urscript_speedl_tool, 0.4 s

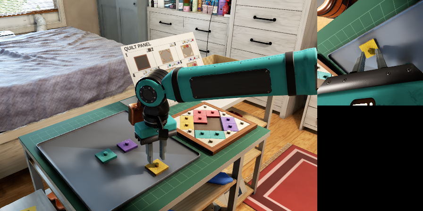R -11 504 657, 0 100 1, -90 0 -45, 30. Camera 1411, 0 45 89, 100 1 0

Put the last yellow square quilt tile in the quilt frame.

speedl(in_tool([0.000, -0.001, 0.032, 0.00, 0.00, 0.00]), a=5)
rq_move(186)
